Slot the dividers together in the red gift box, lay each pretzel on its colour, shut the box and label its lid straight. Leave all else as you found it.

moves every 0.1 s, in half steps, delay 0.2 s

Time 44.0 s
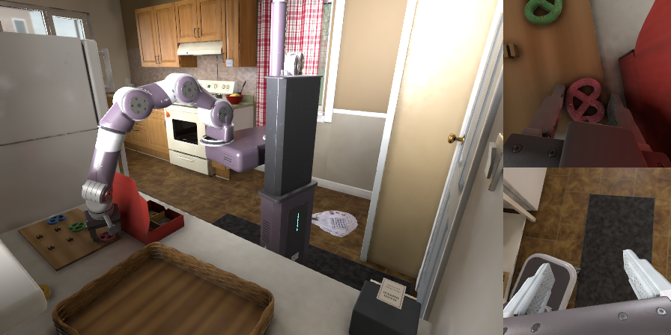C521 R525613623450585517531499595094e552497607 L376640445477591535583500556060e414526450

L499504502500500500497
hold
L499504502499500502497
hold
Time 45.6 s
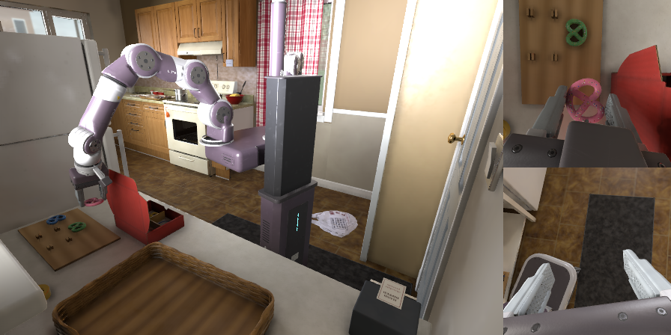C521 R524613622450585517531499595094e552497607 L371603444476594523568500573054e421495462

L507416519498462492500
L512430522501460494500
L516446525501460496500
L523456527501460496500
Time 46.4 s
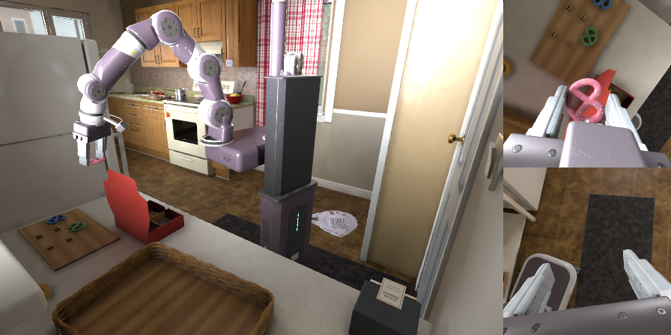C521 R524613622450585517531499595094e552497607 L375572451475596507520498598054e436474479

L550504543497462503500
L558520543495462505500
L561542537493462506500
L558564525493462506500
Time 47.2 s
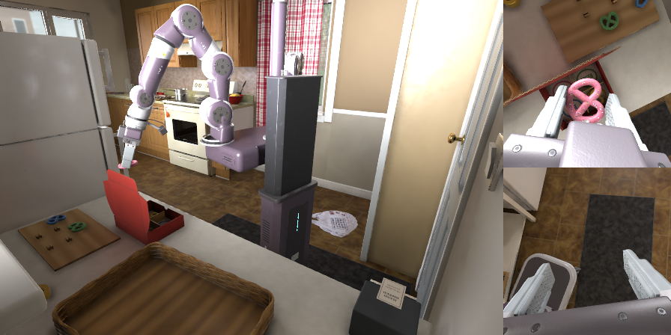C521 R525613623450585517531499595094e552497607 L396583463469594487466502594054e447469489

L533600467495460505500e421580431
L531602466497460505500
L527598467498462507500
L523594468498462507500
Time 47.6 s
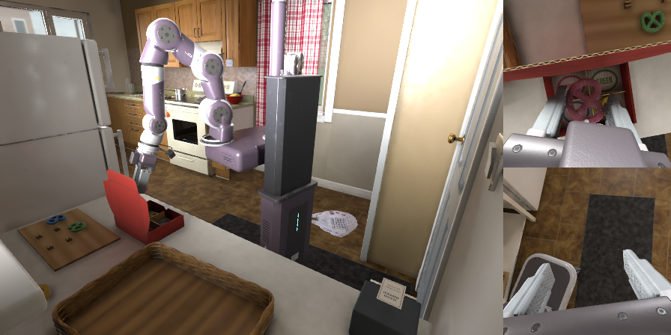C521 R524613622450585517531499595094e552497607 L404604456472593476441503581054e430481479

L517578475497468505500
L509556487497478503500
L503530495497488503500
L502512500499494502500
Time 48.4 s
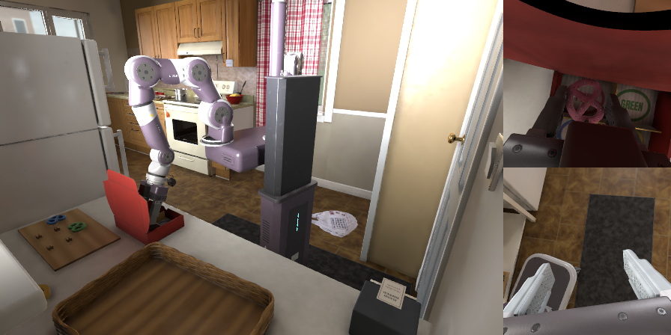C521 R524613622450585517531499595094e552497607 L410627449476591466419500558054e418505467

L498530507
L499550506
L499560504
L501554504
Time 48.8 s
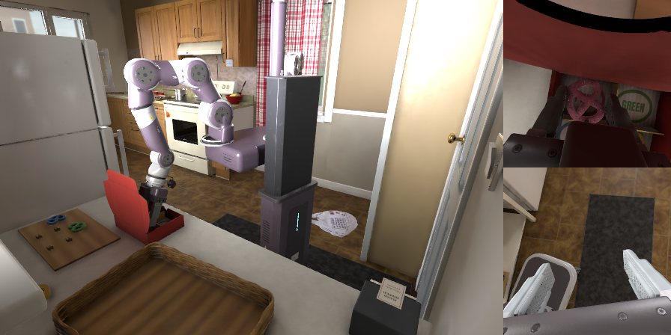C521 R524613622450585517531499595094e552497607 L409630449476591466419500558054e416508467

L501536504500500500505
L501518504
hold
hold
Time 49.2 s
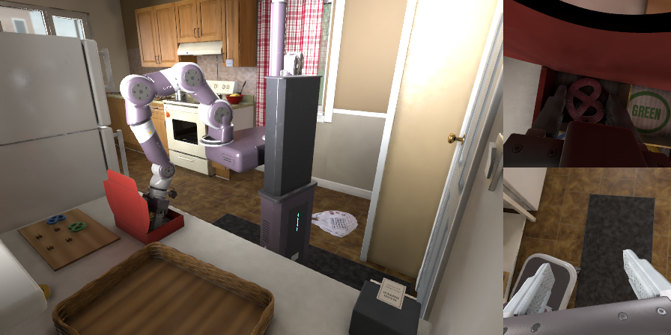C521 R524613622450585517531499595094e552497607 L409640449476591466419500558060e413519465

hold
hold
L499484502
L499464502
L499442506500504498500
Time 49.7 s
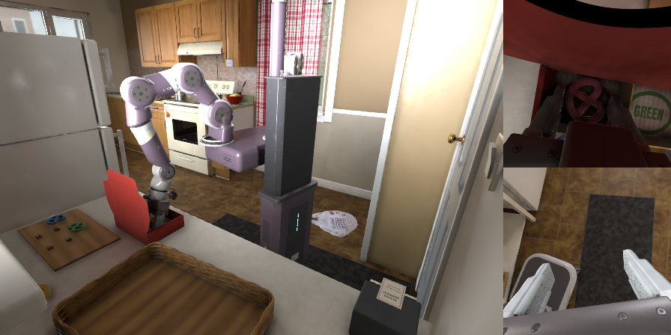C521 R524613622450585517531499595094e552497607 L409641449476591466419500558059e413520465

L497428511501508496500
L488426528504518491500
L480434546507528486500
L471438559508536484500
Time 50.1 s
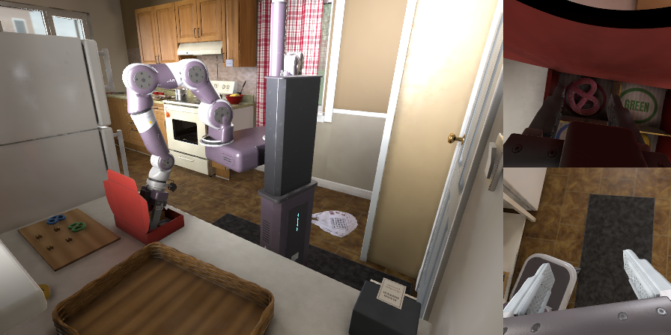C521 R524613622450585517531499595094e552497607 L409630449476591467420501560059e416508467

L464440564508538484500
L461438569511538485500
L458440570512538489500
L453440569512538491500
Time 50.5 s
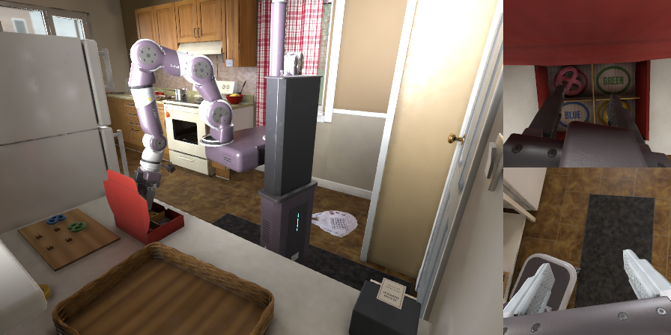C521 R524613622450585517531499595094e552497607 L404616459479595476436505577059e419492478

L446440567513540493503
L437442563512540497500
L430444558513540501500
L426448551511540503500
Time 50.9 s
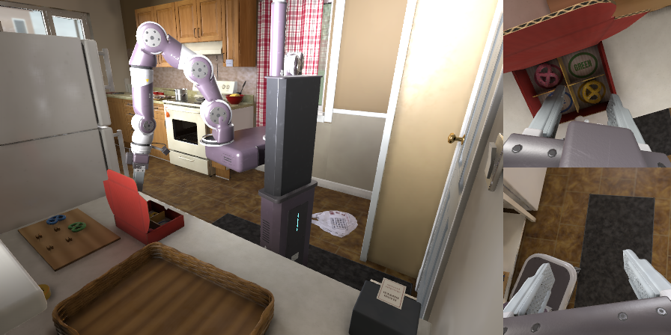C521 R525613622450585517531499595094e552497607 L395604472481598489460503591063e422480486

L424452541510540506500
L418462528508540508500
L416470517506540509500
L416482502504540507500
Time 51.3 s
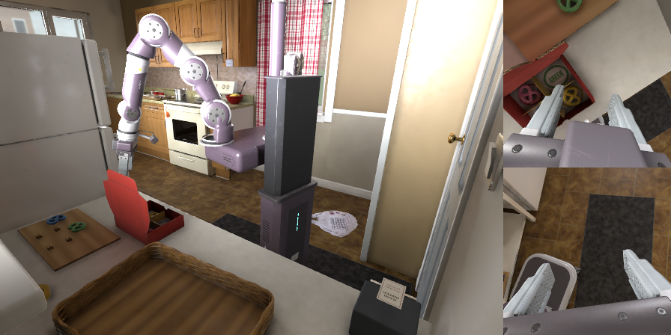C521 R524613622450585517531499595094e552497607 L379593482478597503490494599062e424476490

L421492489501542506500
L428506475499542504500
L436518464497540505500
L444534458495540503500
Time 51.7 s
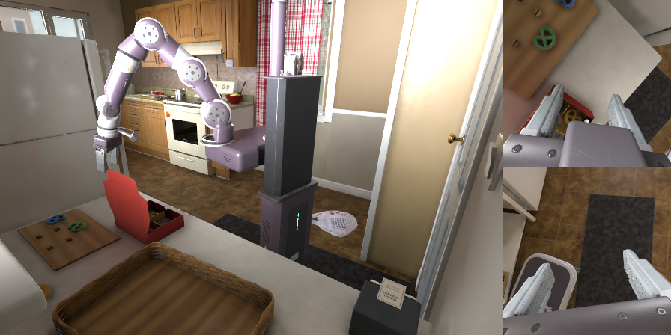C521 R524613622450585517531499595094e552497607 L363590481476596513520492598062e417481486

L451546459495540503500
L455558460497540505500
L458568463498540507500
L463578466500540508500
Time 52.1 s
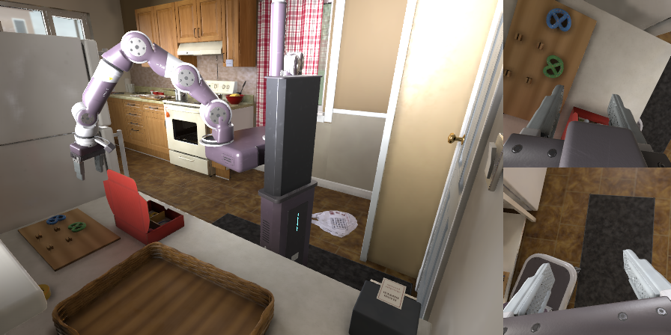C521 R524613622450585517531499595094e552497607 L353596473479596516544494590062e410489481

L468584471502538510500
L473590474503536512500
L476590479503534512500
L485574489500524510500
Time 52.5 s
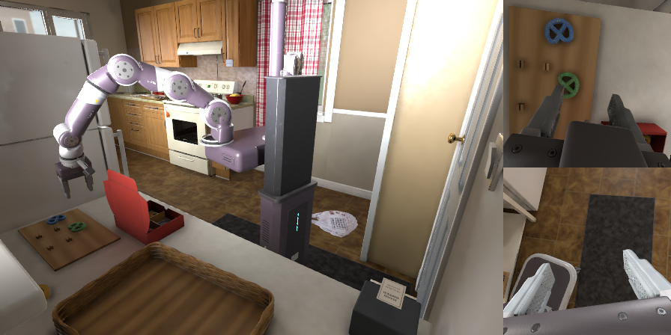C521 R524613622450585517531499595094e552497607 L344614464480595524570497571062e400511471

L493552498499514506500
L500526502499506504500
L500510502
L500502502
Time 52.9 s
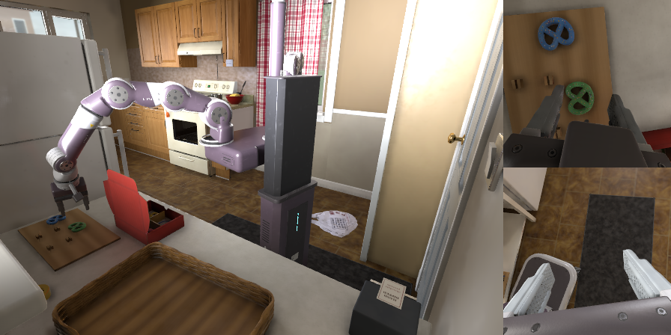C521 R524613622450585517531499595094e552497607 L341626462479594529580500559062e397521468

L501500504500500500500
L501500504
hold
L501502504
L497512503
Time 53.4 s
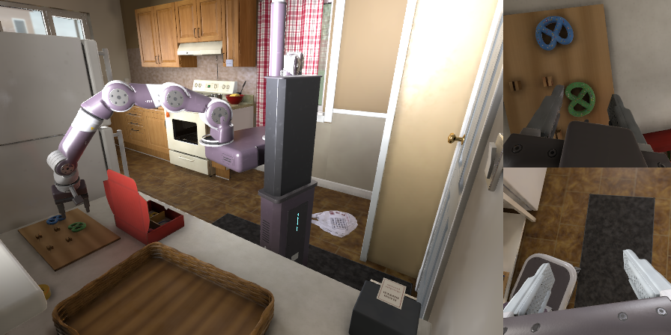C521 R524613622450585517531499595094e552497607 L341628462479593529581500558062e397523467

L492526502500500500497
L490546502
L492558502
L497552503
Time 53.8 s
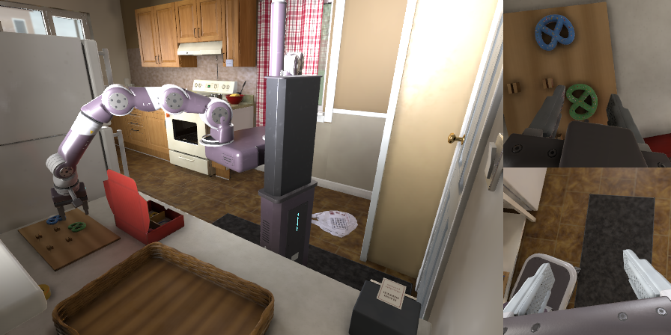C521 R524613622450585517531499595094e552497607 L340631462479593529581500558059e396526467

L499534502
L500516502
hold
L503504503500500500497
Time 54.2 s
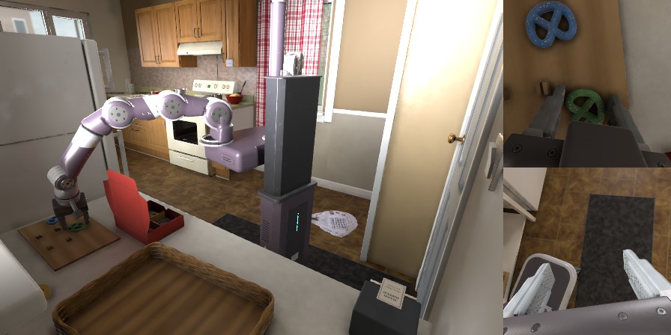C521 R524613622450585517531499595094e552497607 L339640461479593529581500558059e395535467

hold
hold
L503504503498500500497
hold
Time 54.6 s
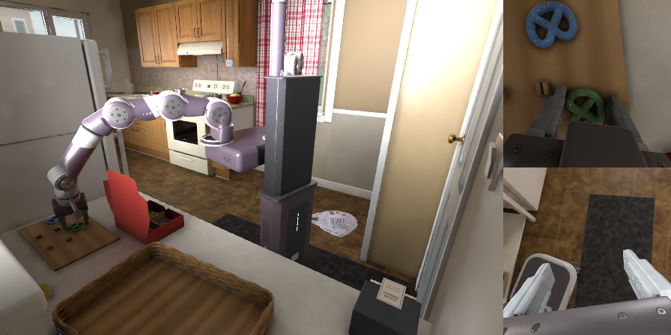C521 R525613622450585517531499595094e552497607 L339640461479593529581500558057e395536467

L503504503500500500497
hold
hold
L503498503
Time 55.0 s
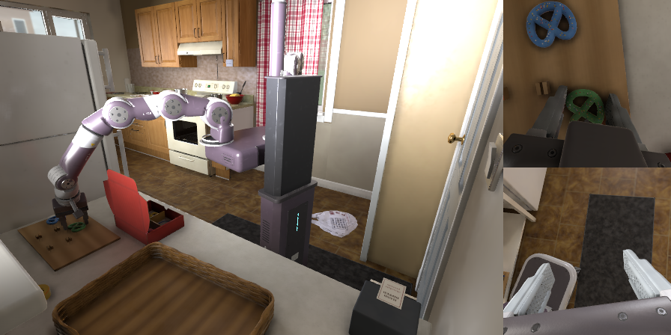C521 R524613622450585517531499595094e552497607 L339640461479593529581500559054e395535467

L503484503
L500458510495494497500
L501434522492484492500
L501424539488476486500
L502426551488470484500
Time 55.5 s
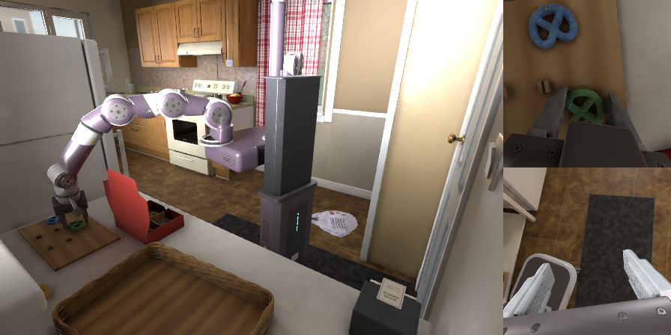C521 R524613622450585517531499595094e552497607 L339635462479594527579500561054e395527469

L501436553486466485500
L503446553486466487500
L504454550485466489500
L505460546485464491500
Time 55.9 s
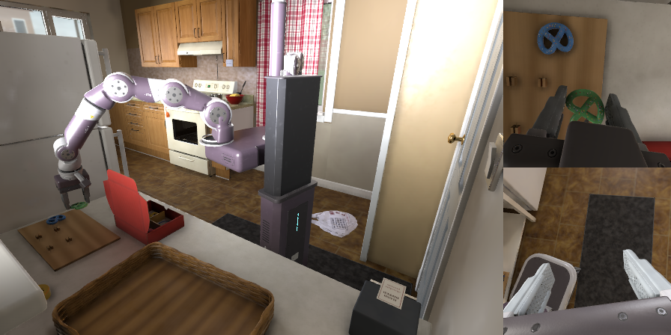C521 R524613623450585517531499595094e552497607 L339622470483597516566499575054e395515478

L506466540486464493500
L507472535486462493500
L510478531484462496500
L513482526485462499500
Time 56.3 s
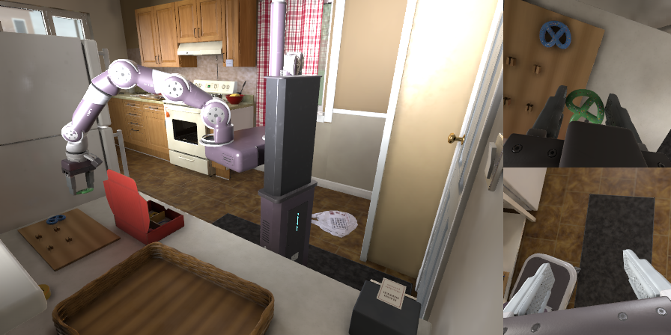C521 R524613622450585517531499595094e552497607 L340612480487599501543505590054e397505491

L514484521486464501500
L514486517486464503500
L518492514486462503500
L519494512487462505500
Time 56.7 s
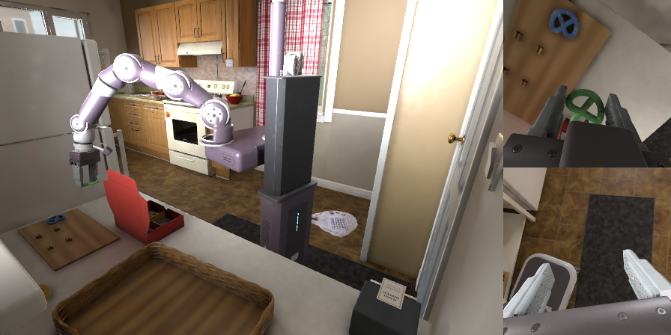C521 R524613622450585517531499595094e552497607 L342608484489599489521513597054e398502496

L521496509487462507500
L525498508488464509500
L526500506488464511500
L530502503488464511500
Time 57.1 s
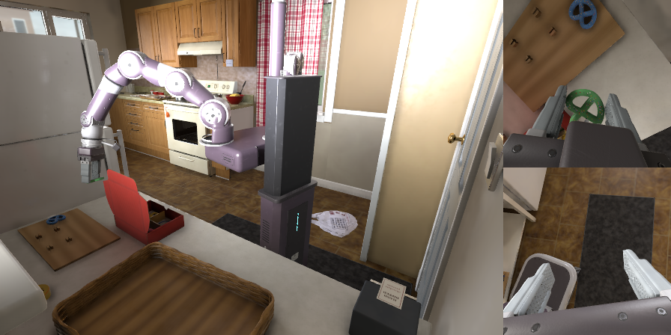C521 R524613622450585517531499595094e552497607 L346607486489597477494522597054e400500501

L533504500489464513500
L537506499489464515500
L542508496490464517500
L548510494490466517500
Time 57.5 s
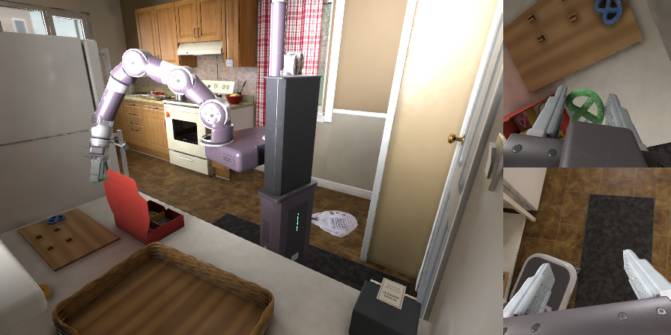C521 R524613622450585517531499595094e552497607 L351607486489593466468528590054e402499505

L553514491492466518500
L560518485495466520500
L568522475497466521500
L575526463501468522500
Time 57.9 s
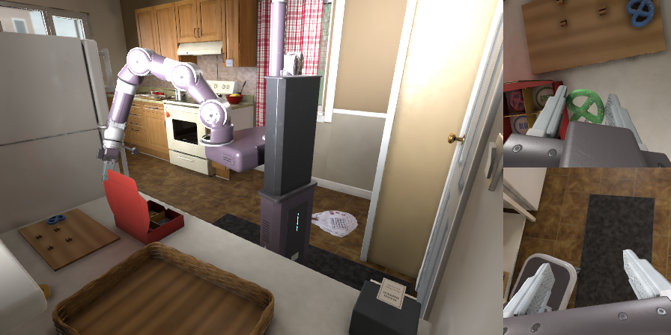C521 R524613622450585517531499595094e552497607 L361609485487589457443529577054e405498508

L576530448507472521500
L570534433514478517500
L560540426520484514500
L550546426523492509500e524522405
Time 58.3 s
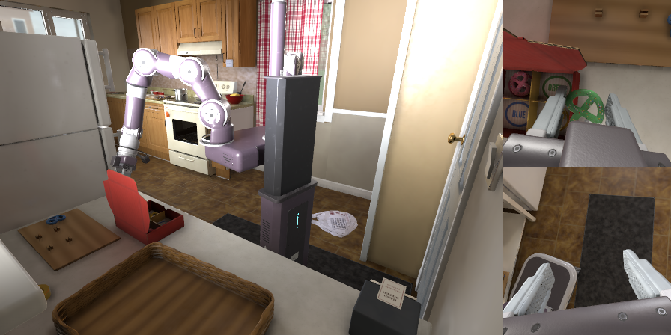C521 R524613622450585517531499595094e552497607 L376614477483588455424517563054e411498504

Re500492492 L538546443520498505500e521530417
L521542468515500501500
L508528490508500500500
L502512500
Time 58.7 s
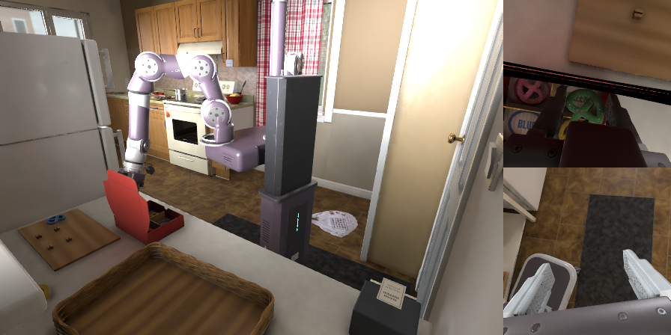C521 R525613622450585517531499595094e552496607 L387623462480592468419502558054e418502488

hold
hold
hold
hold
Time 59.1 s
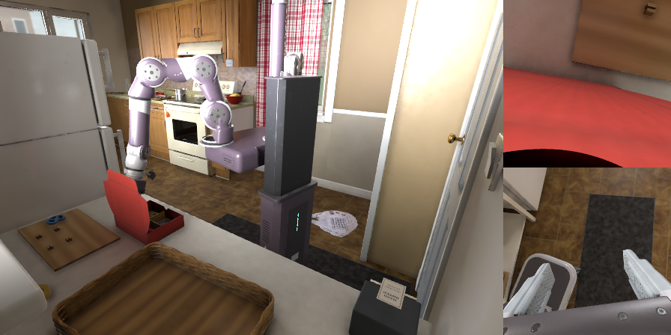C521 R524613622450585517531499595094e552497607 L388627460480594471419500558054e419506485

L499514504498498500500
L499532504
L500554502498498499500
L500564502
L499556504
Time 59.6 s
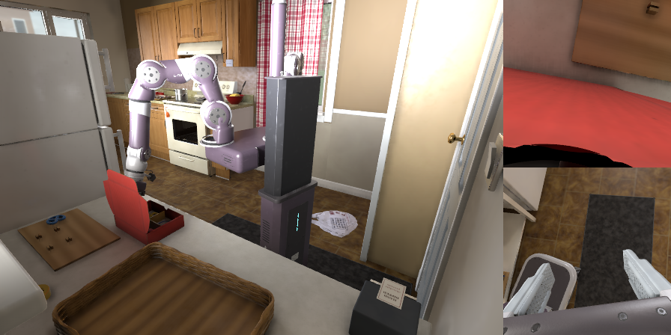C521 R524613622450585517531499595094e552496607 L388631460480593470418501557054e417512485

L499538504500500502505
L501518504
hold
hold
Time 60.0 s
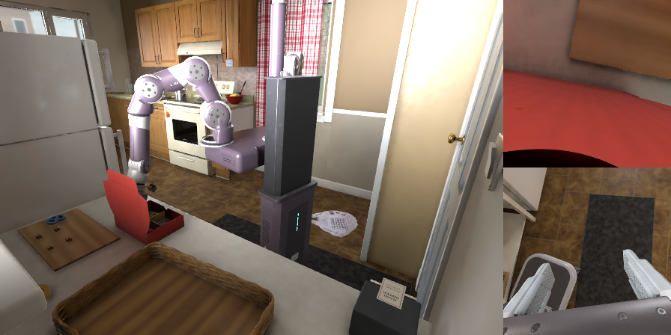C521 R524613622450585517531499595094e552496607 L388641460481593470418501557059e416519485

hold
L499488502
L500470502e513478495
Re499492486 L501446504e522458497
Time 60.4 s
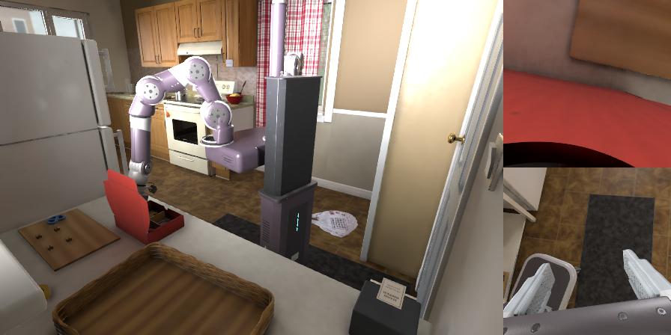C521 R524613622450585517531499595094e552497607 L388641460480593470418501557059e416520485

L498432509
L484440529496502499500
L467460549494502499500
L449478570492502502500
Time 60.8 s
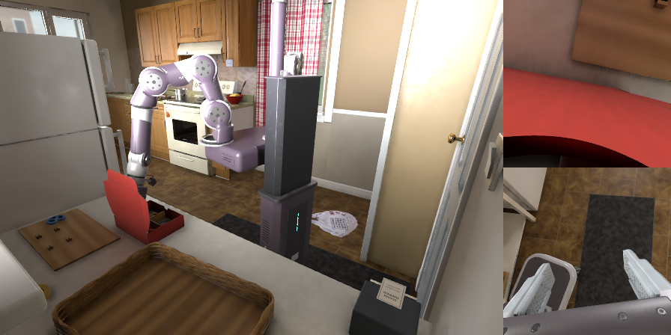C521 R525613622450585517531499595094e552496607 L388632461480593470418500557059e420511487

L435488580492502502503
L422494577494502501500
L412496563494504501500
L402498538495504503500
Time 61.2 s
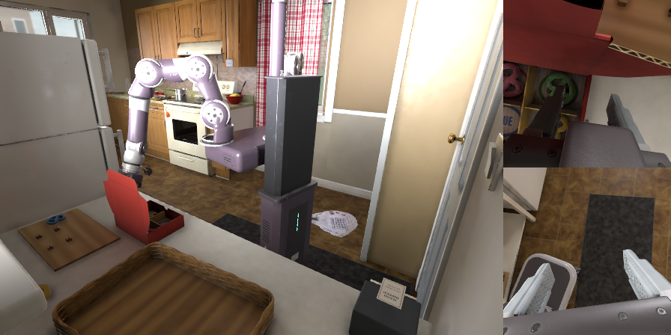C521 R524613622450585517531499595094e552497607 L379625473478591465419503558063e413507497

L395498516495504503500
L390500496497504503500
L391500484499506502500
L393496475501506504500
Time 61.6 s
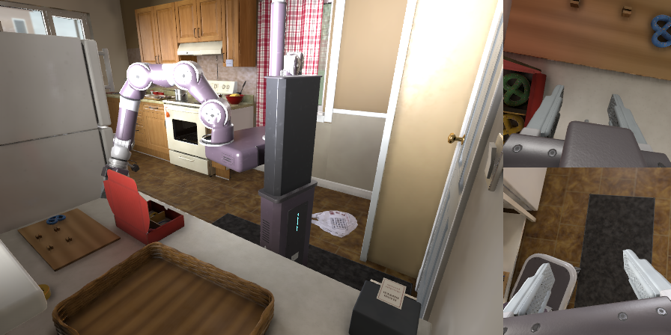C521 R524613622450585517531499595094e552496607 L359625481477589462420505560062e403510504

L393494469501506506500
L393492467499508506500
L395492466499508504500
L401498467501508504500
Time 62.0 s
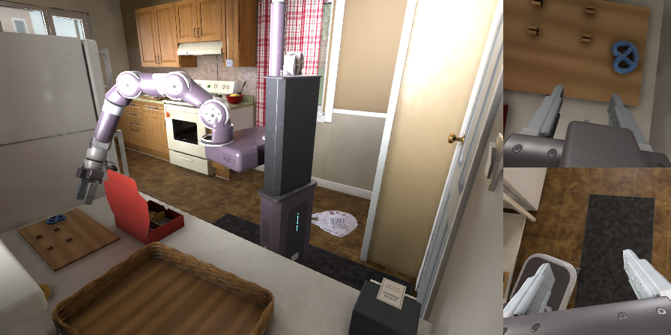C521 R524613622450585517531499595094e552497607 L336624476474589463422503563062e394518501

L412508468501508506500
L439516478501508506500
L468520487
L488514495
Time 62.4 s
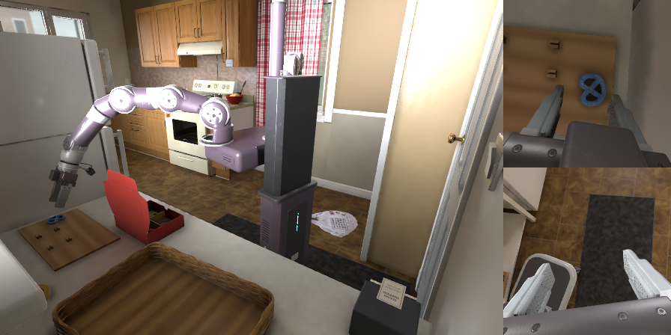C521 R524613622450585517531499595094e552497607 L316625470470589465425501567062e388531496

L500506498
hold
hold
hold
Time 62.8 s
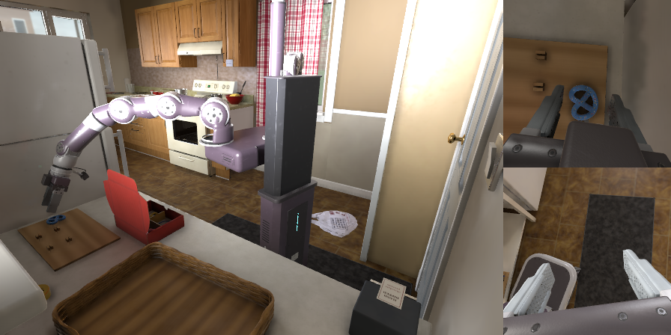C521 R524613622450585517531499595094e552497607 L311627468468588466427500568062e388537494

hold
L504500501
hold
hold
hold
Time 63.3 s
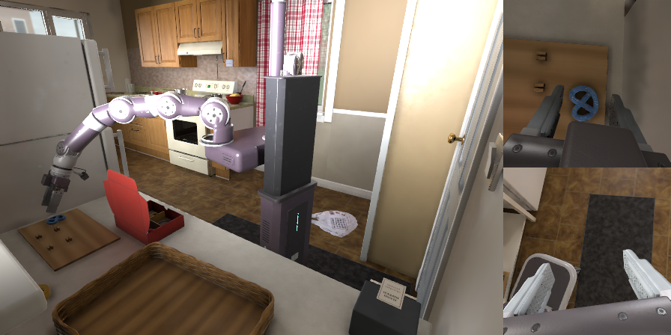C521 R524613622450585517531499595094e552497607 L312627467468588466427500568062e388537494

L498512500498502500500
L496526499
L496546499500502500500
L496556501500502500500
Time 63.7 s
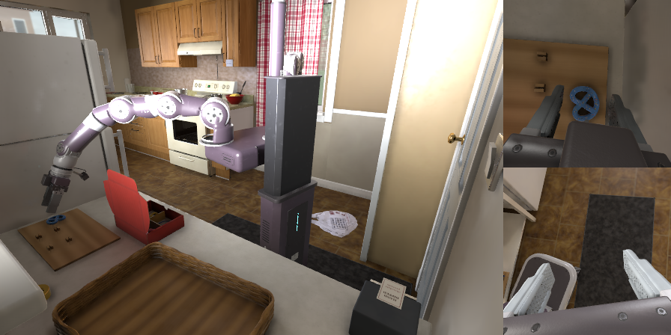C521 R524613622450585517531499595094e552497607 L311628467468588466427500568062e388538494

L500552502500502500500
L503534503
L503514503
L503504503
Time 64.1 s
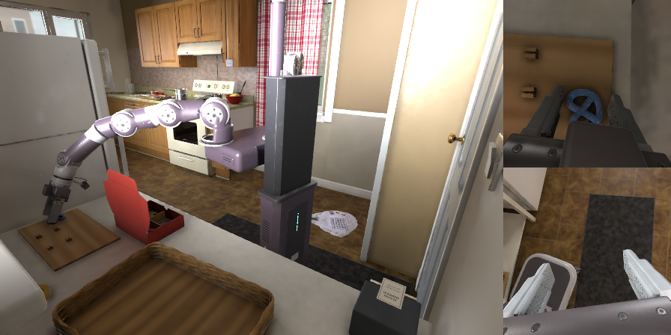C521 R524613622450585517531499595094e552497607 L310639467468588466428500569062e388552494

hold
L503502503500500500497
hold
hold
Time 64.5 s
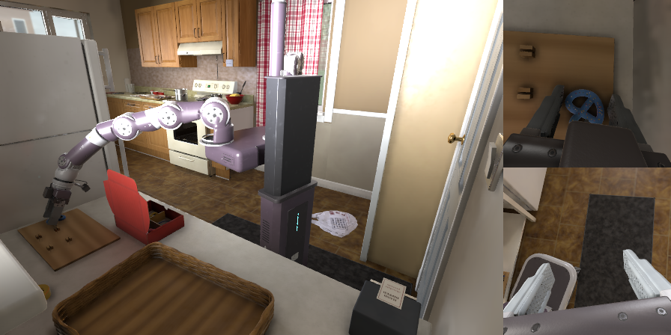C521 R525613622450585517531499595094e552497607 L310640467467588466428500570062e388552494

L505502503500500500497
hold
L505502503500500500497
hold
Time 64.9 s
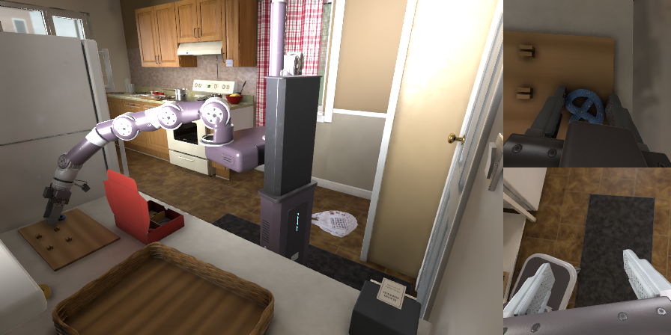C521 R524613622450585517531499595094e552497607 L310640467467588466428500570056e388552494

L503502503500500500497
hold
hold
L503500503
